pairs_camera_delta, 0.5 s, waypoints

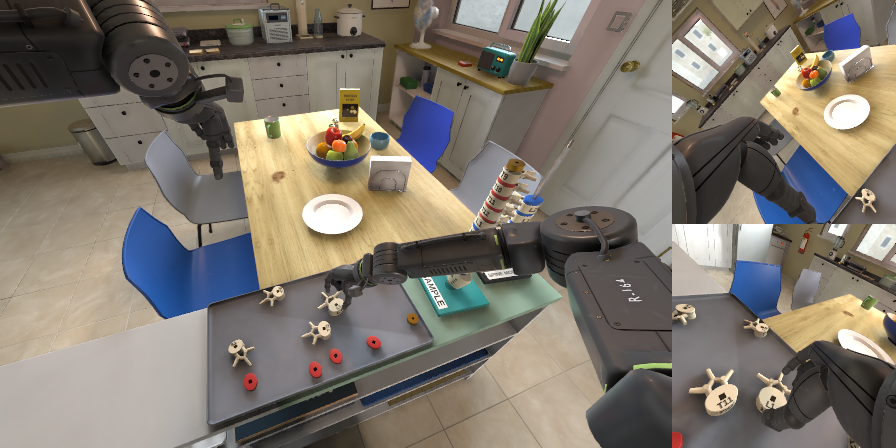R 0 183 666, -20 85 49, -64 -49 59, 33, tips 12 8 104, 13 71 105, 6 37 62, -8 34 55, -18 33 50. L -189 -112 445, 0 72 69, 14 69 -71, 81, tips 13 10 103, 18 -89 104, 3 -90 105, -11 -90 102, -24 -88 86. Base. Head -8 44. Camera 664, 0 -72 -70

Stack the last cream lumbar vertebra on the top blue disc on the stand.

R: position x=+2 y=+4 z=+5 rotation rx=-0.7 ry=+22.5 rz=+39.0 thumb thumb_x=+0 thumb_y=+1 thumb_z=+0 index index_x=-1 index_y=+0 index_z=+0 middle middle_x=+0 middle_y=+0 middle_z=-1 ring ring_x=+0 ring_y=+0 ring_z=+0 little little_x=+0 little_y=+0 little_z=-1 | L: position x=+1 y=+0 z=+0 | base forward=+0 left=+0 turn_left=+0.0 | head pan=-0.1 tilt=+0.0
